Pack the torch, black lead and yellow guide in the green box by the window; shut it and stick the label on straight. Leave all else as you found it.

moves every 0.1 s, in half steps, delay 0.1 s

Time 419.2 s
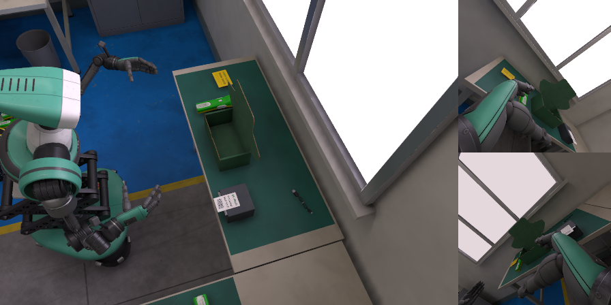C558 R429776382505509599599490496096t515488623i521606624m504606625r487607622l472604602e360844360 L411782523562502421421499438096t515512623i521394624m504394625r487393622l472396602e307839516

hold
R498494500e495494495 L498494500
R498482500e486480489 L498482500e496482501
R496468499500500498500e477464484 L496466499500500498500e491466502
R494456499e473450486 L496454499e489452502
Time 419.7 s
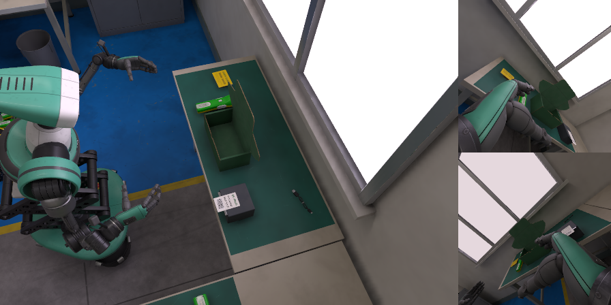C558 R429772382505509599599489496096t515488623i521606624m504606625r487607622l472604602e358840357 L411778523562502421421500438096t515512623i521394624m504394625r487393622l472396602e306836517

R496448499e475442482 L496448499e491446504
R498444500e482438481 L498444500e494444507
R500452500500500500500e482444488 L500452500500500500500e493446503
R500458500e481446494 L500458500e492448498
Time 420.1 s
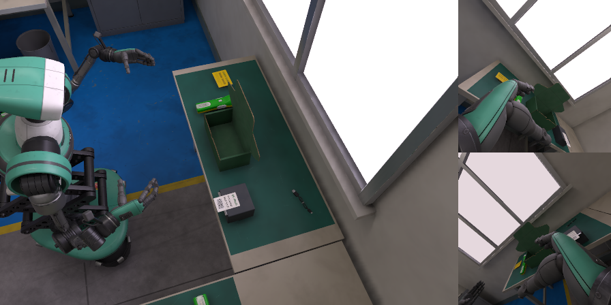C558 R428762382505509599599489496096t515488623i521606624m504606625r487607622l472604602e354831354 L410768523562501421421500438096t515512623i521394624m504394625r487393622l472396602e305827518

R500460500e481448496 L500460500e490450498
R500458500e483448494 L500458500e492450498
R500458500e485448494 L500458500e494450501
R502458500e485448493 L500458500e494450499
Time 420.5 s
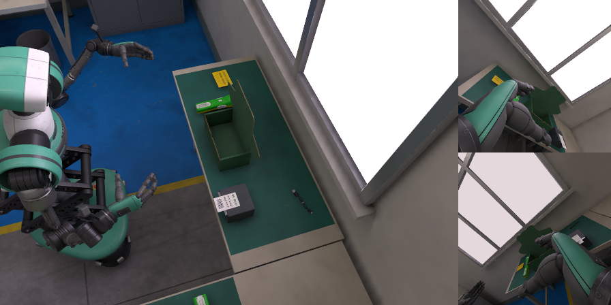C558 R428752382504509600599488497096t515488623i521606624m504606625r487607622l472604602e350817352 L410758523562501421421501438096t515512623i521394624m504394625r487393622l472396602e303814518

R502460500e485448494 L500460500e494450499
R500460500e485448493 L502460500e494450501
R500458500e487450493 L502460500e494450501
R502458500e488450491 L500458500e496450501
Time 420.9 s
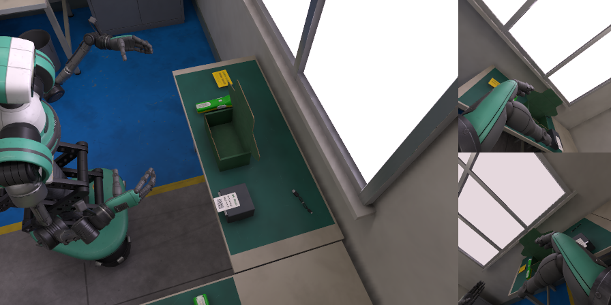C558 R428743382504509600599488497096t515488623i521606624m504606625r487607622l472604602e347806351 L411749523562501421421501438096t515512623i521394624m504394625r487393622l472396602e302804518

R502460498e488450491 L502460500e494452501
R502464498e486450491 L502464500502500502500e494452501
R502474500500500502500e481452496 L502474500e491454496
R502486500e482466496 L502486500500500502500e489468495
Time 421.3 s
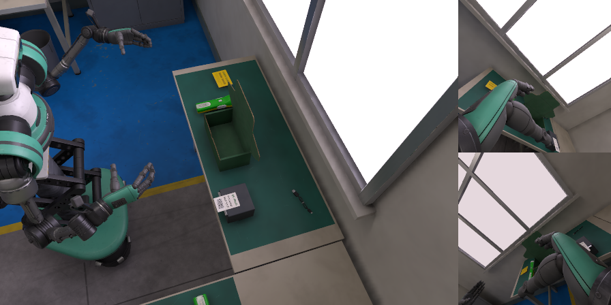C558 R428736382504509600599489497096t515488623i521606624m504606625r487607622l472604602e346798349 L411742523562502421421500438096t515512623i521394624m504394625r487393622l472396602e301796518

Re489486495
L502502500
hold
L500496500
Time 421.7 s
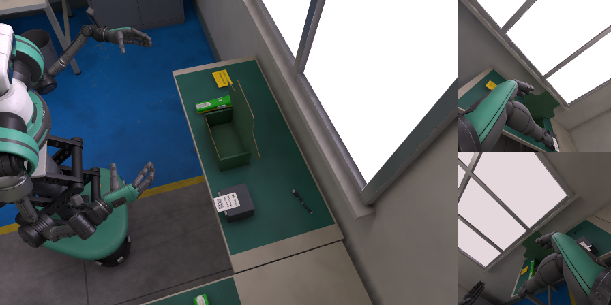C558 R429735382504509600599489497096t515488623i521606624m504606625r487607622l472604602e343794349 L411742523562502421421499438096t515512623i521394624m504394625r487393622l472396602e300792517

hold
hold
Ri498500500m500487500r500495501
Ri496500500m500461491r500472499l501485506
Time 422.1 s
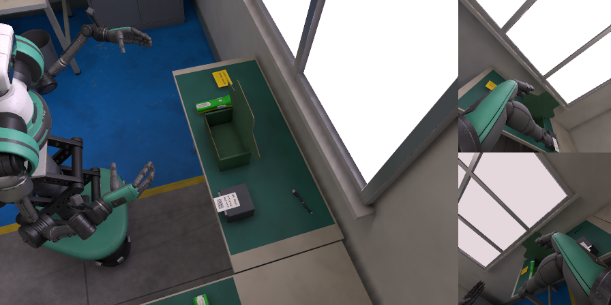C558 R429735382504509600599489497096t515488623i521606624m504604625r487606622l472604602e343794349 L411741523562502421421500438096t515512623i521394624m504394625r487393622l472396602e300792517

Ri495500500m501443468r501440477l505454502
Rm502452453r502440452l507436478
Ri498500500m502475459r504464447l506451454
Rl504479458
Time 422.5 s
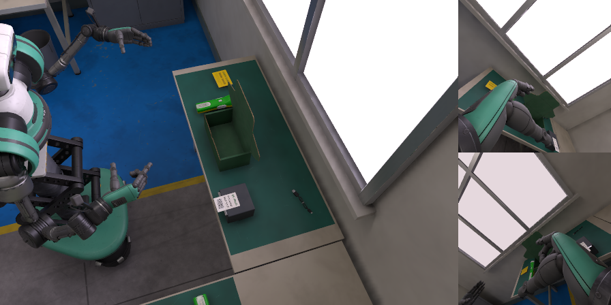C558 R429735382504509600599489497071t515488623i516604624m506544582r490540580l478540585e343794349 L411741523562502421421500438096t515512623i521394624m504394625r487393622l472396602e300792517

Rm501499492r500500487l501499476
Rm500500498
Rr500500499 B501500500
Rl501500498 B505498501
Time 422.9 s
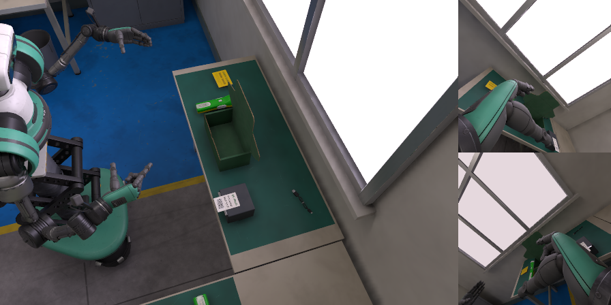C558 R429735382504509600599489497072t515488623i516605624m506543574r490540567l478539561e343794349 L411741523562502421421500438096t515512623i521394624m504394625r487393622l472396602e300792517

B511496503
Rl500500499 B518493505
R506502499500500502500 B524490506
B530488507
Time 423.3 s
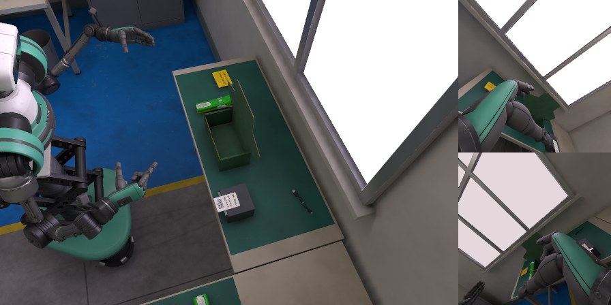C558 R434735382504509600599489497072t515488623i516605624m506543574r490540566l479539560e348794348 L415741524562502422422500438096t515512623i521394624m504394625r487393622l472396602e304792517

B534487508
B539485509
B542483510
B545483511
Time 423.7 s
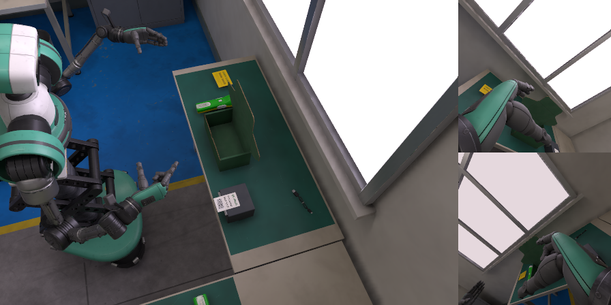C558 R451735383501509600599490500072t515488623i516605624m506543574r490540566l478539560e365794347 L429741524564502423423500436096t515512623i521394624m504394625r487393622l472396602e317792515

R504502499 B546482512
B547482512
B547482511
B546483511
